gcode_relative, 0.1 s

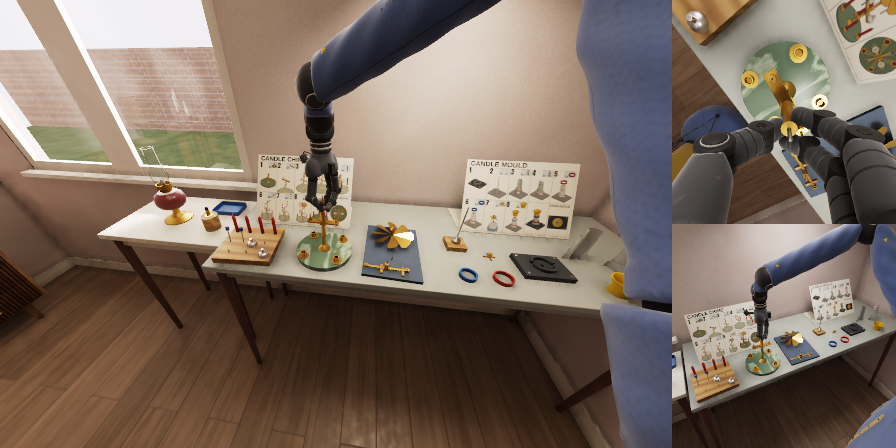R 779 -51 1008, 0 -1 -100, 64 -77 0, 0, tips 0 -9 176, 15 17 178, -15 5 176. Base. Head -7 34. Camera 144 -14 1374, 82 -10 -57, -12 -99 0

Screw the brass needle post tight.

G91 G1 X-0.5 Y1.4 Z-0.1 A0.0 B0.0 C-10.8 S0.0
M100 (thumb) 0.0 2.9 -1.1
M100 (index) 0.0 -1.1 -1.0
M100 (middle) 0.0 -2.4 -1.2
